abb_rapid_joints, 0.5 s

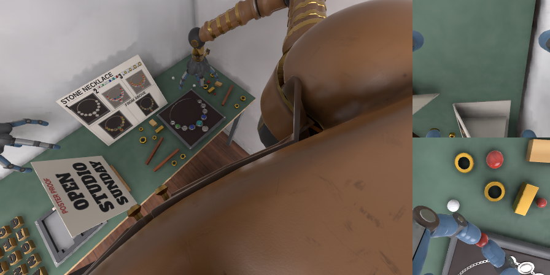R joints 58 95 -124 97 92 -55 -121, 654 -425 72, 1 0 -100, -93 36 -1, 10, tips 0 -15 162, 120 0 175, 0 15 162, -118 0 176. L joints 60 72 -84 84 82 -88 -111, 737 417 168, 2 -20 -98, 68 72 -13, 190, tips 0 105 179, 105 0 179, 0 -105 179, -105 0 179. Torso joints 451. Base. Camera 84 -36 812, 31 -25 -92, -61 -79 0
T_ROB_R: MoveAbsJ [57.6,95.4,-123.9,97.0,91.5,-55.0,-121.4], vmax, fine, tool0;
T_ROB_R: g_MoveTo 9.7;
T_ROB_R: Set_thumb [0.0,-14.6,161.6];
T_ROB_R: Set_index [120.4,-0.1,175.3];
T_ROB_R: Set_middle [0.3,14.7,161.6];
T_ROB_R: Set_ring [-117.6,0.2,175.8];
T_ROB_L: MoveAbsJ [60.4,72.1,-84.2,83.6,81.9,-87.7,-111.1], vmax, fine, tool0;
T_ROB_L: g_MoveTo 190.3;
T_ROB_L: Set_thumb [0.0,105.0,179.0];
T_ROB_L: Set_index [104.9,0.0,178.8];
T_ROB_L: Set_middle [0.0,-104.9,178.8];
T_ROB_L: Set_ring [-104.9,0.0,178.8];
Set_torso [451.5];
Set_base [0.0,0.0,0.0];

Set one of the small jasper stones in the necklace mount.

T_ROB_R: MoveAbsJ [58.6,97.1,-127.1,110.8,83.1,-52.3,-106.6], vmax, fine, tool0;
T_ROB_R: g_MoveTo 0.0;
T_ROB_R: Set_thumb [0.0,-7.6,156.8];
T_ROB_R: Set_index [115.0,-0.1,176.7];
T_ROB_R: Set_middle [-0.6,3.4,153.6];
T_ROB_R: Set_ring [-116.0,0.2,176.5];
T_ROB_L: MoveAbsJ [60.3,72.2,-84.1,83.6,82.0,-87.8,-111.0], vmax, fine, tool0;
T_ROB_L: g_MoveTo 190.1;
T_ROB_L: Set_thumb [0.0,105.1,179.0];
T_ROB_L: Set_index [104.8,0.0,179.3];
T_ROB_L: Set_middle [0.0,-104.8,179.3];
T_ROB_L: Set_ring [-104.8,0.0,179.3];
Set_torso [449.5];
Set_base [0.0,0.1,0.0];
